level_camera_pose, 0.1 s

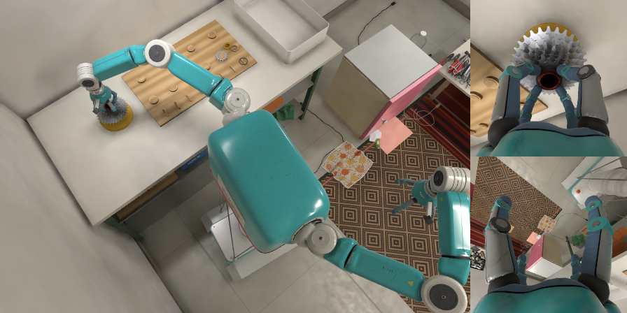R 552 1050 268, 0 100 0, -49 0 87, 126, tips 0 -73 123, 72 0 123, 0 72 123, -72 0 123. L -556 1228 732, 0 100 1, -68 1 -73, 38, tips 0 26 123, 25 0 123, 0 -26 123, -27 0 123. Base. Camera 1332, -1 93 37, 100 1 0
R638762317500600500451500587126t500500500i500500500m500500500r500500500 L361807433500600501432501427038t500500500i500500500m500500500r500500500 B500500500

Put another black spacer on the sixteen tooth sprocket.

L361807433500600501432500427042t500503500i503500500m500498500r498500500
